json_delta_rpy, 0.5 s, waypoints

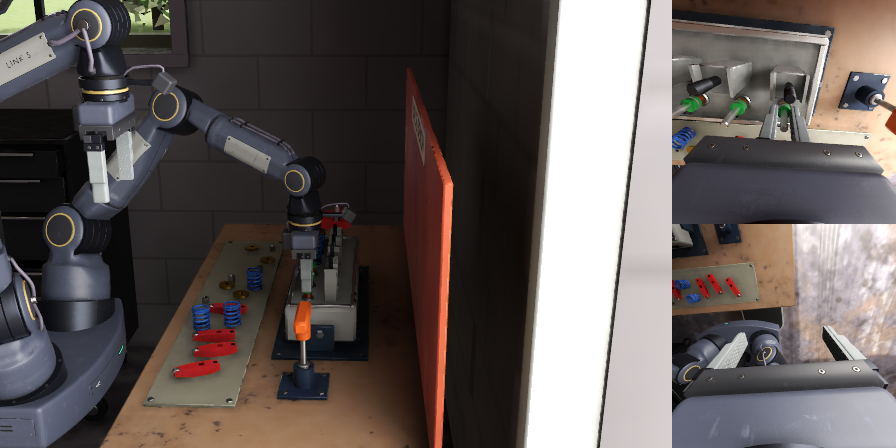R 309 -276 437, 0 0 -100, 0 -100 0, 110. L 555 107 121, 1 0 -100, -1 -100 0, 17. Base. Camera 672 -1367 738, -4 95 -32, 100 4 -1

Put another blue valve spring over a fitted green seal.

{"right": {"position": {"x": -0.6, "y": 0.1, "z": 0.1}, "rotation": {"roll": 0.0, "pitch": -0.1, "yaw": 0.0}}, "left": {"position": {"x": -0.8, "y": -0.4, "z": 4.0}, "rotation": {"roll": 0.2, "pitch": 0.3, "yaw": 0.0}, "grip": 0.24}, "base": {"forward": -0.1, "left": 0.1, "turn_left": 0.0}}
